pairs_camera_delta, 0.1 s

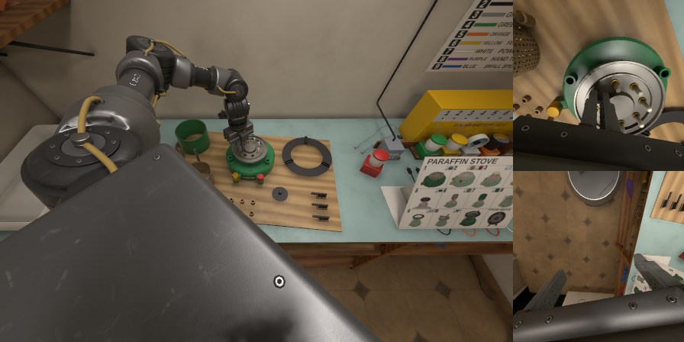R 423 211 264, 0 57 82, -31 -78 54, 110. L -69 -100 863, 0 56 83, 80 -50 34, 6. Base. Head 43 56. Camera 781, 0 -57 -82

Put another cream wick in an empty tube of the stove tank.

R: position x=+0 y=+0 z=+0 | L: position x=+0 y=+1 z=+1 rotation rx=-0.1 ry=+0.1 rz=-0.1 grip=+16 | base forward=+0 left=+0 turn_left=+0.0
